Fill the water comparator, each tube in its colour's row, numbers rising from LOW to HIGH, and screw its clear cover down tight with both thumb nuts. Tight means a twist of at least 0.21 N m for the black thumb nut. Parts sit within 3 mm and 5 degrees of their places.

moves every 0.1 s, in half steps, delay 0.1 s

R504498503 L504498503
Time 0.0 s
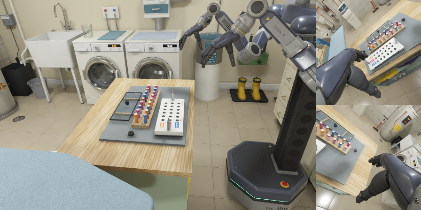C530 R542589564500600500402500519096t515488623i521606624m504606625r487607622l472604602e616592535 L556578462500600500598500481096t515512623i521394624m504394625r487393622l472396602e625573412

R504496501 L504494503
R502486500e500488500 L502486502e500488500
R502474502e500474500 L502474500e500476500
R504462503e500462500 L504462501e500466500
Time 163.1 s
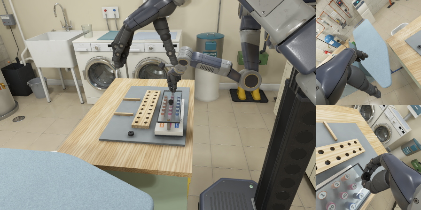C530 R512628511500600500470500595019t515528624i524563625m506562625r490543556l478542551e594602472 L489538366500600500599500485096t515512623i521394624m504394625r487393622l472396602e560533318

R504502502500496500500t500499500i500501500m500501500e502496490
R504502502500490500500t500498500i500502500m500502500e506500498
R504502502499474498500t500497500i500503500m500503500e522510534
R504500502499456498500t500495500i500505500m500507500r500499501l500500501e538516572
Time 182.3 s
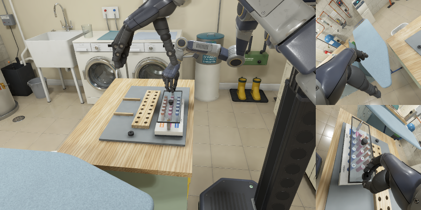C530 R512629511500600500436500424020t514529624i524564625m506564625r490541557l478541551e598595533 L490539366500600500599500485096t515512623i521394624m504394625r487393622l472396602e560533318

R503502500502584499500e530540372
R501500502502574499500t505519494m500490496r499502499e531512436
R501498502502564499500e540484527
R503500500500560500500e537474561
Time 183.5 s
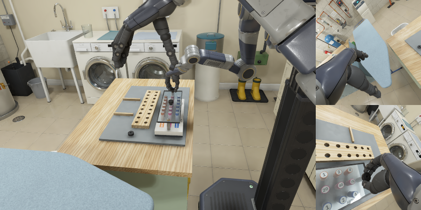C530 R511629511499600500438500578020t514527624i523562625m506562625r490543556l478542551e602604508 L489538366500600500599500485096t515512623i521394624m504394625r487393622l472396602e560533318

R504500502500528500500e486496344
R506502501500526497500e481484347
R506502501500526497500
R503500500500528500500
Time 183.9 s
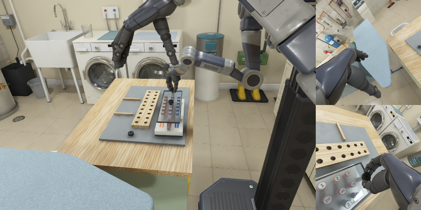C530 R512629511500600500455500590020t515528624i524563625m506563625r490543556l478542551e598604479 L489538366500600500599500485096t515512623i521394624m504394625r487393622l472396602e560533318

R503500500500526500500
R503500500500518500500
hold
hold
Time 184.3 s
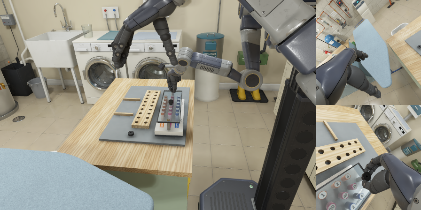C530 R512629511500600500470499596020t515528624i524563625m506563625r490543556l478542551e594601469 L489538366500600500599500485096t515512623i521394624m504394625r487393622l472396602e560533318

Rt504514496i499493498m500495498
R503500500499498498500t501503500i500498500m500499500
R503500500500496500500t500499500i500501500m500501500
R503500500500490500500t500498500i500502500m500502500
R503500500499474498500t500497500i500503500m500503500
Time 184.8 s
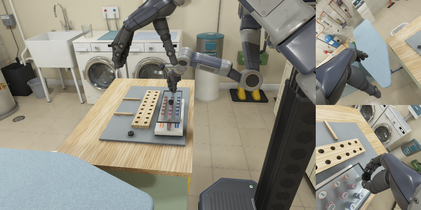C530 R512628511500600501469499595022t515527624i524564625m506564625r490543556l478542551e594601469 L489539366500600500599500485096t515512623i521394624m504394625r487393622l472396602e560533318

R504500502499458498500t500495500i500505500m500506500r500499501l500500501
R501498502498450501500t500495500i499508500m500509500r500498504l500498504e539514561
R500496503498446501500i500505500m500506500r500499503l500499503e532500505
R503496503500444500500r500499506l501498505e523490465
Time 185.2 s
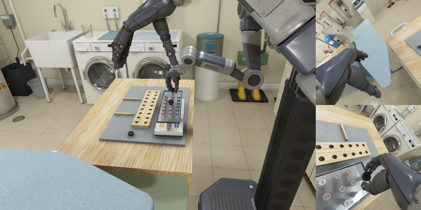C530 R512629511500600500444500583033t514522624i524570625m506571625r490542557l478541552e600604480 L489539366500600500599500485096t515512623i521394624m504394625r487393622l472396602e560533318

R504498502500442500500l501500503
R503500500500426500500r500500504l500500503
R504498502500410500500r500500502l500500502
R504496505498400501500r500500502
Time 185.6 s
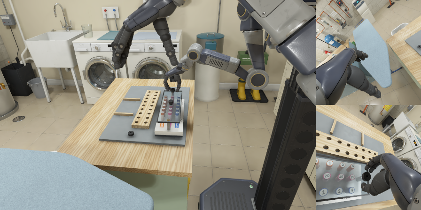C530 R512628510501600500412501547037t514520624i524573625m506573625r490541563l478540557e605602476 L489539365500600500599500485096t515512623i521394624m504394625r487393622l472396602e560533318

R501498504498394501500l501500501
R500498503498390501500l501500501
R502498499500390500500r500499501
R503500500500390500500e459492634
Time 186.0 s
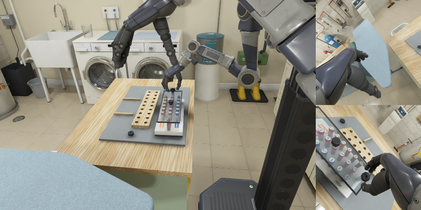C530 R511628511500600500404500471038t514520624i524573625m506573625r490541565l479540559e600605492 L489538366500600500599500485096t515512623i521394624m504394625r487393622l472396602e560533318

R504502502499392498500
R507504505499392498500
R507502502499392498500
R506502501499392498500
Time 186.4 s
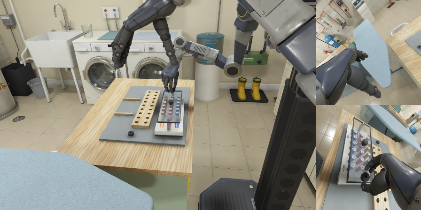C530 R511628511499600500456500410038t514520624i524573625m506573625r490540566l479540559e589601519 L489538366500600500599500485096t515512623i521394624m504394625r487393622l472396602e560533318

R503502500499392498500e421436583
R503502500500392500500e419418587
R503502503500398500500e418406577
R504502505500436500500e443434544
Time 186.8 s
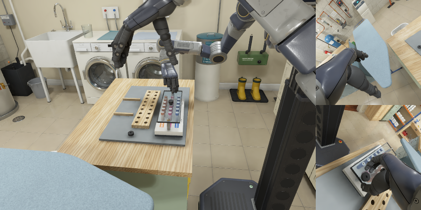C530 R511628510500600500537500407038t514520624i524573625m506573625r490540566l479540559e573587538 L489538366500600500599500485096t515512623i521394624m504394625r487393622l472396602e560533318

R503500503500478500500
hold
R504500502500500500500
hold
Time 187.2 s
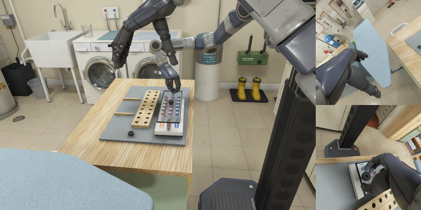C530 R511629511500600500562500421038t514520624i524573625m506573625r490540566l479540559e566579544 L489539366500600500599500485096t515512623i521394624m504394625r487393622l472396602e561533318

Rt501503500i500496500m500496500
Rt501505500i500495500m500495500
Ri500495500m500495500
Rt500504500i500495500m500495500
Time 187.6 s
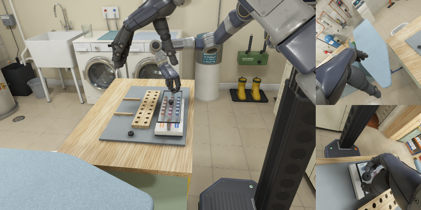C530 R512629511500600500562500421032t515523624i524569625m506570625r490540566l479540559e566579544 L489539366500600500599500485096t515512623i521394624m504394625r487393622l472396602e561533318

Rt500504500i500495500m500495500
Rt500504500i500494500m500495500
Rt500504500i500499500m500499500
Rt500503499i499497499m500498499
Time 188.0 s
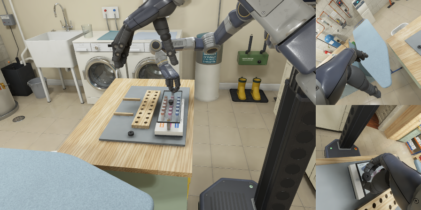C530 R512629511500600500562500421022t515527624i524564626m506565626r490540566l479540559e566579543 L490538366500600500599500485096t515512623i521394624m504394625r487393622l472396602e561533318

Rt501511497i498494498m500494497r500501498l500500499
Rt501518494i498489497m500490496r500500497l500500497
R503498500500504500500t502520493i498488496m500489495r500500497
R503498500500542500500t502520494r500500497l501501498e530504514
R503500500500584500500m499489496r500500497l501501498
R503498500500606500500r500500497l501501498e595546493
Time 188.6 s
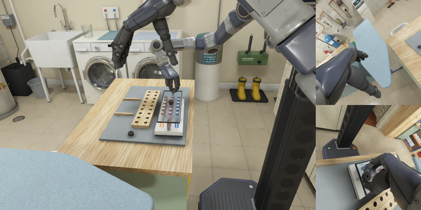C530 R512629511500600500551500414019t515529624i524563625m506564625r490540562l479540556e569579545 L489539366500600500599500485096t515512623i521394624m504394625r487393622l472396602e561533318

R503498500500610500500r500500497l500500498
R503500500500610500500e597566436
R503500500501610502500r500501497l500500498
R503500500501608502500
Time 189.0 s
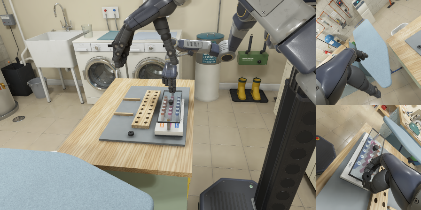C530 R512629511501600500472500404019t515529624i524563625m505564625r490540559l479541554e590592538 L490538366500600500599500485096t515512623i521394624m504394625r487393622l472396602e560533318

R503502500500606500500
R501500502500584500500r500501499l500501498
R501500502500556500500
R500500503500542500500
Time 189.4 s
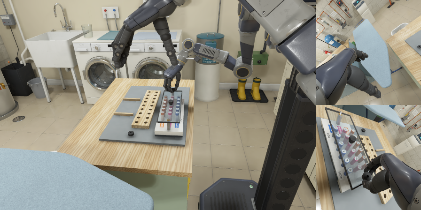C530 R512629511500600500414499449019t515529624i524563625m505564625r490541557l478541552e602604509 L490538366500600500599500485096t515512623i521394624m504394625r487393622l472396602e560533318

R500498503502540499500m500490496r499501499e464502364
R501498502502540499500e463490370
R501500502502554499500e485478386
R504500502502582499500e498462375
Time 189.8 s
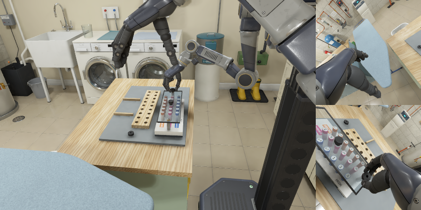C530 R511629511500600499402500479019t516528624i524563625m506562625r490542556l478542551e596604480 L489539366500600500599500485096t515512623i521394624m504394625r487393622l472396602e560533318

R504500502500598500500
R504502502502600499500t500521493m500492497r500501500e479428367
R506502501503596497500
R506502501502592499500
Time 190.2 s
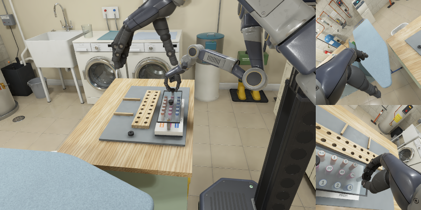C530 R511629511500600499411500546019t516528624i524563625m506563625r490543556l478542551e593593452 L489539366500600500599500485096t515512623i521394624m504394625r487393622l472396602e560533318

R504502502502588499500
R504500502502558499500
R504500502503522500500
hold
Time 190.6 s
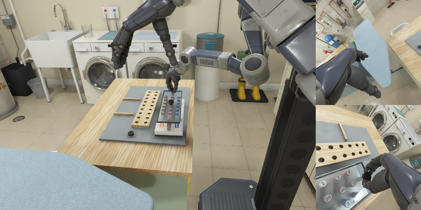C530 R511629511500600499453500588019t515529624i524563625m506563625r490543556l478542551e583575435 L489539366500600500599500485096t515512623i521394624m504394625r487393622l472396602e560533318

hold
Rt501517494i499491497
R504500502499498498500t500507498i500496499m500496499e504512507
R504500502499494498500t500499500i500501500m500501500e511520514
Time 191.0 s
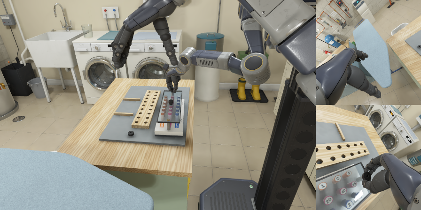C530 R511629511499600500455499589019t515529624i524563625m506563625r490543556l478542551e583575435 L489538366500600500599500485096t515512623i521394624m504394625r487393622l472396602e560533318

R504500502500486500500t500498500i499502500m500502500e520526518
R504500502500456500500t500498500i499503500m500503500
R504500502499424498500t499497500i500504500m500504500
R503498503500406500500t500494500i500508500m500508500r500498503l500499503
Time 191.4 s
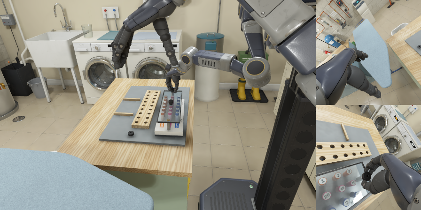C530 R512629511500600500441500581024t515526624i524566625m506566626r490543556l478542551e587581440 L489539366500600500599500485096t515512623i521394624m504394625r487393622l472396602e560533318

R501496502498398501500t500495500i500507500m500506500r500497504
R500494500498396501500i500504500r500498507l501498506
R497494500498398501500l501499503
R500496500498402501500i500499500m501500500r500500504
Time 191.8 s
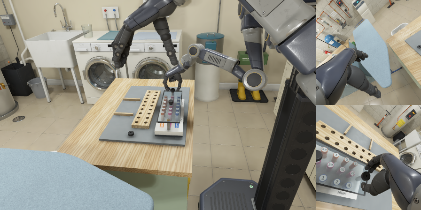C530 R512628511500600501402500521037t515521624i524574626m506573626r490540561l478540554e597599464 L490538366500600500599500485096t515512623i521394624m504394625r487393622l472396602e560533318

R503500500498410501500l500500502
R506500501497414500500r500500502
R506502501499408498500r500500502
R504502502499398498500l500500502
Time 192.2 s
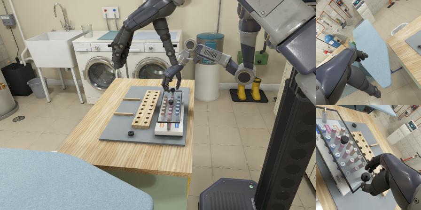C530 R512628511500600501411500453037t515521624i524573625m507573626r490540565l478539558e600605502 L489539366500600500599500485096t515512623i521394624m504394625r487393622l472396602e560533318

R501500502497390500500
R501498502496390501500l501500501
R500500500497390500500
R500500500498390501500
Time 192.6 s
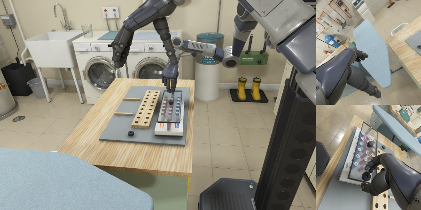C530 R512628511500600501472501404037t515521624i524573625m507573626r490540566l478539559e590594534 L489538366500600500599500485096t515512623i521394624m504394625r487393622l472396602e560533318

R502500499498390501500e401436540
R503502500500394500500e403428533
R501500502500430500500
R501498502499474498500e472476507
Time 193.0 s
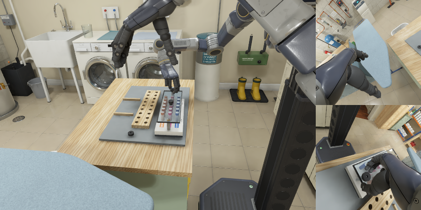C530 R512629511500600500552500415037t515521624i524573625m507573626r490540566l479540559e569579544 L489538366500600500599500485096t515512623i521394624m504394625r487393622l472396602e561533318

hold
R504500502500500500500
Rt500502501i500497500m500497500
Rt500504501i500495500m500494500
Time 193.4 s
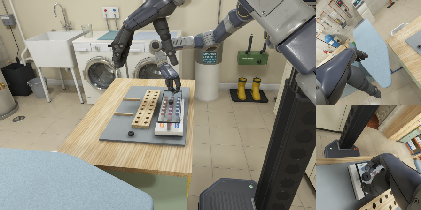C530 R512629511501600500562499421037t515521624i524573625m507573626r490540566l479540559e565576545 L490538366500600500599500485096t515512623i521394624m504394625r487393622l472396602e561533318

Rt500505500i500495500m500494500
Rt500506500i500495500m500494500
Rt500506500i500495500m500494500
Rt500505500i500494500m500499500
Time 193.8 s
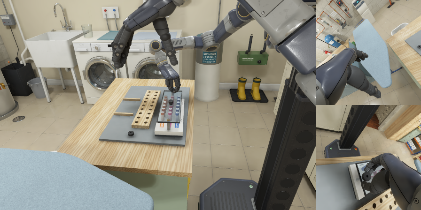C530 R512629511501600500562500421026t515526625i524567626m507566626r490540566l479540559e565577545 L489539366500600500599500485096t515512623i521394624m504394625r487393622l472396602e561533318

Rt500500499i500494500
Rt501508498i499497499m499494498r500500499
Rt501515496i499494498m499491497r500500497l500500497
Rt501517495i499493497m499491496
R501500502500502500500t501517495m500491496r500500497
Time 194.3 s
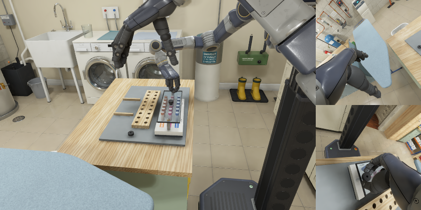C530 R512629511501600500562499421021t515528625i524564626m506564626r490540565l479540559e565577545 L489538366500600500599500485096t515512623i521394624m504394625r487393622l472396602e561533318

R503500500501536502500m500491497r500500497l501501498
R503500500501582502500i498492498l501501498
R503500500498604501500r500500497l501501498e595552487
R503500500498608501500t502517495l500500498
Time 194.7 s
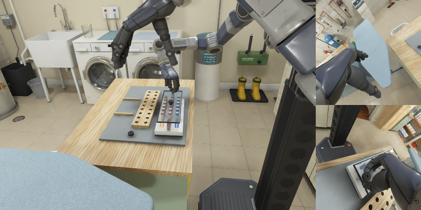C530 R512629511500600501536500407020t515529624i524564625m506564626r490540561l479540555e573581545 L489539366500600500599500485096t515512623i521394624m504394625r487393622l472396602e560533318

R503500500500610500500t503519494i499491497m500489496r500501497l500500498
R503500500502610499500t503521493i499490496m500488495l500500498
R503502500502610499500t503522493i498489496r500501498l500501498e581560400
R503502500500606500500m499487495r500501498
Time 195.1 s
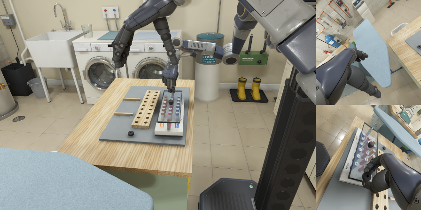C530 R512629511500600500455500411019t514529624i524563625m506564626r490541558l479541553e595594533 L490538366500600500599500485096t515512623i521394624m504394625r487393622l472396602e560533318

R501500502500580500500t504522493i498490497l500501499
R501500502500548500500
R501500502500530500500m500488495r499501499
R501500502502524499500
